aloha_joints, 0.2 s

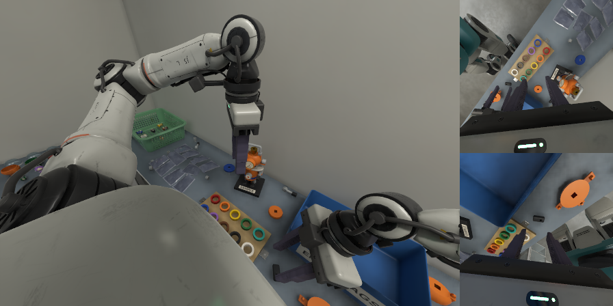R joints 110 2 -119 99 -48 46 118, 306 100 83, -29 29 -91, -72 -69 0, 56. L joints 120 71 -91 124 -67 106 -154, 329 299 260, 0 0 -100, 51 86 0, 50. Torso joints 343. Base. Head 52 38. Camera 123 69 526, 48 63 -61, 79 -61 0
[2.086, 1.234, -1.594, 2.165, -1.161, 1.852, -2.694, 0.39, 1.915, 0.042, -2.084, 1.729, -0.833, 0.808, 2.055, 0.44, 0.343, 0.000, 0.000, 0.000, 0.914, 0.656]

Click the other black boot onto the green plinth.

[2.086, 1.235, -1.594, 2.165, -1.161, 1.852, -2.694, 0.39, 1.876, 0.025, -2.121, 1.718, -0.866, 0.759, 2.051, 0.44, 0.344, 0.000, 0.000, 0.000, 0.913, 0.656]
